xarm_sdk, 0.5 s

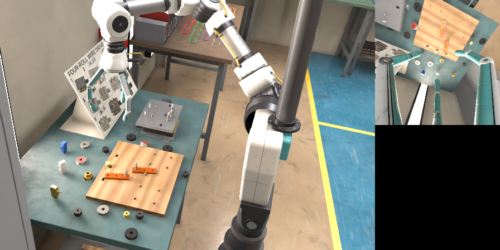R 518 -18 269, -1 0 -100, 3 100 0, 106, tips 0 -58 200, 52 30 200, -52 30 200. Camera 85 879 918, 17 -80 -57, -95 -29 12
arm.set_servo_cartesian([517.6, -18.4, 268.8, -179.7, -0.3, 178.2])
arm.set_gripper_position(513)
arm.move_thumb(0.0, -58.1, 199.8)
arm.move_index(51.9, 29.6, 199.8)
arm.move_middle(-51.9, 29.6, 199.8)

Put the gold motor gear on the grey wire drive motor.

arm.set_servo_cartesian([565.7, 34.7, 213.2, -179.8, 0.2, 177.4])
arm.set_gripper_position(300)
arm.move_thumb(0.0, -34.4, 199.8)
arm.move_index(32.0, 18.4, 199.8)
arm.move_middle(-32.0, 18.4, 199.8)
